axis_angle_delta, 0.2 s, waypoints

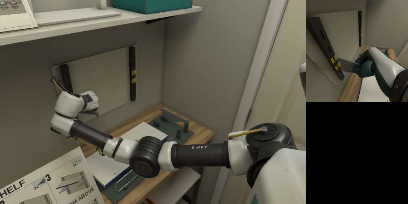R 654 -457 326, 52 -40 -75, -47 -87 13, 0, tips 15 38 124, 21 52 126, 4 49 125, -13 47 122, -28 49 109. Base. Camera 215 230 830, 16 -83 -53, -98 -22 4

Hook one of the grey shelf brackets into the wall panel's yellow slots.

position: 0.2 -0.2 0.2; rotation: 0.54 -0.57 0.62 0.2; thumb: 0.0 1.8 -0.7; index: -0.1 -1.2 -0.5; middle: 0.1 -0.4 -0.2; ring: 0.1 -0.3 -0.1; little: 0.0 0.0 0.0
base: 0.0 0.0 0.0
